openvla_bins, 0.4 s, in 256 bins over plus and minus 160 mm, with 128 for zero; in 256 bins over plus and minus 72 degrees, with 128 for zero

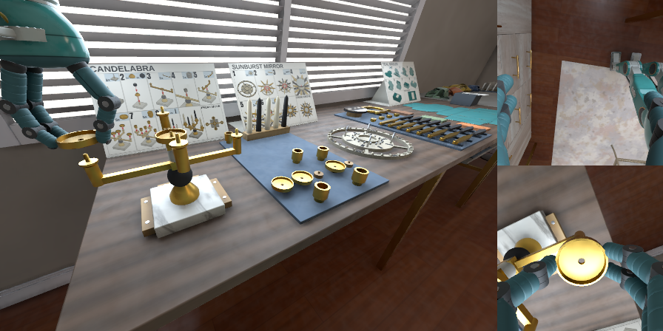R -246 -45 267, -1 89 45, -99 5 -11, 43, tips 0 -30 145, 12 30 146, -12 30 146. L -452 25 -283, 0 87 50, 83 -28 48, 126, tips 0 75 145, 12 -74 147, -12 -74 147. Base. Head -34 30. Camera 278, 0 -87 -50

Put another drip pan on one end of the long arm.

129 138 130 126 128 128 58 128 128 128 128 128 128 128 128 128 128 128 128 128 128 128 255 128 128 128 128 128 128 128 128 128 128 128 128 128 128
